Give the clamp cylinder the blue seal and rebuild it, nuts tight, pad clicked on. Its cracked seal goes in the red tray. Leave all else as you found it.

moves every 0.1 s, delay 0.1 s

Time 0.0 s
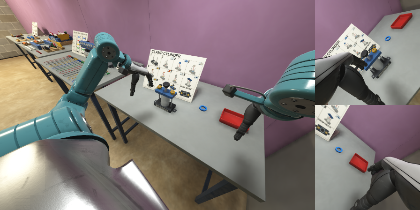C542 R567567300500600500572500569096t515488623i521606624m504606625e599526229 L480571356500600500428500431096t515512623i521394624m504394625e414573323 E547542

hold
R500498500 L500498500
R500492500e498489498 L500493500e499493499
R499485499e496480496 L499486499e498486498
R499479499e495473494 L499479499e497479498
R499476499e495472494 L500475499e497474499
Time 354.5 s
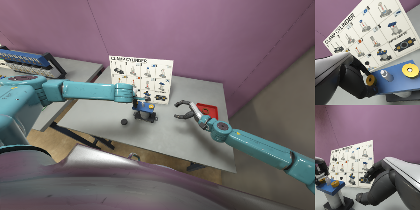C554 R525620326416550522514481597045t515517625i521577625m504577625e613581246 L467622340500600500519500402019t515477625i515429625m506457574e400561305 E514554

hold
L501501500500501500500t500496500i500503500
L501501500500502500500t500494500i500505500
L500501500500503500500i500505500
L500500500500505500500t500495500i500505500
L500500500500510500500t500499500i500501500e493493497
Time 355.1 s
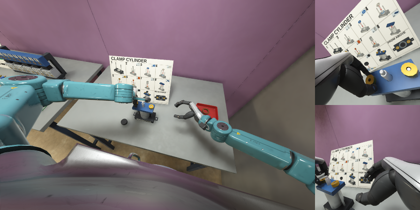C554 R525620326416550522514481597045t515517625i521577625m504577625e613581246 L467622340500600500517500401013t515473625i515433626m506457574e400561304 E514554

L500501500500517500500t500494498i501506498
L500501500500532500500t500488496i501512496m500500497
L500501500500546500500t500484495i502516495
L500500499499552500500i502514496m501500497
L500500499499551500500m500500497e484475492
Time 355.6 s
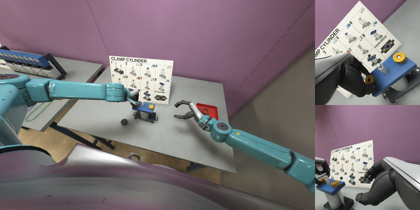C554 R525620326416550522514481597045t515517625i521577625m504577625e613582245 L467623340499600500471499404010t516471624i515435625m506457571e391556300 E514554

L500500500500544499500i502515496m500500497
L499500500500536498500t501486496m500500497
L499500500500531499500
L500500501500530500500m500500497
L500500501500531501500
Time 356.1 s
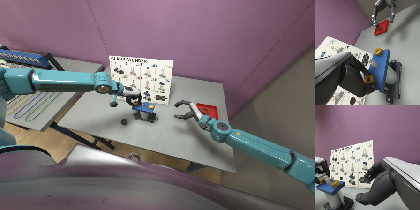C554 R525620326416550522514481597045t515517625i521577625m504577625e613581245 L467623340500600500413500450009t516470624i515435625m506457567e387546298 E514554

L500500501500532500500m500500497e511497511
L500500500500532500500
L500500500500539500500
L500500500499548500500t499486496m500499499
L501500500499554500500e536511524
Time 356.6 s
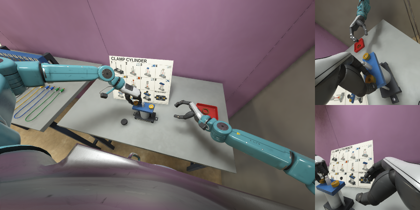C554 R525620326416550522514481597045t515517625i521577625m504577625e613581246 L467623341500600501400500508009t517470624i515435625m506457564e393546304 E514554

L501500500500556500500
L501500500500556501500
L501500500500555501500e548502521
L501500500500555501500
L501500500500556501500
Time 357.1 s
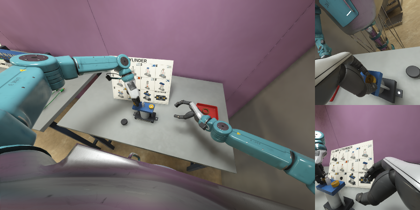C554 R525620326416550522514481597045t515517625i521577625m504577625e613581246 L467623340501600500451500587010t517471624i515435625m506456563e414550315 E514554

L501500499500556501500e539496510
L501499499500555502500
L501499500501555502500
L501499500501554501500e517492503
L501499499500538501500
